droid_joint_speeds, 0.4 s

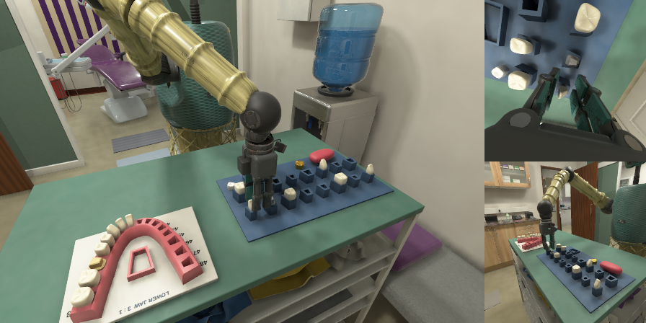R joints 126 16 33 86 -44 -57 131, 844 -117 69, 0 0 -100, 100 -6 0, 31. Torso joints 604. Base. Camera 1250 -351 478, -76 36 -54, 44 90 -2

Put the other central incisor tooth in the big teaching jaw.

[-0.03, 0.01, 0.02, 0.00, -0.04, 0.01, 0.03, 0.73, 0.000, 0.000, 0.000, 0.000]
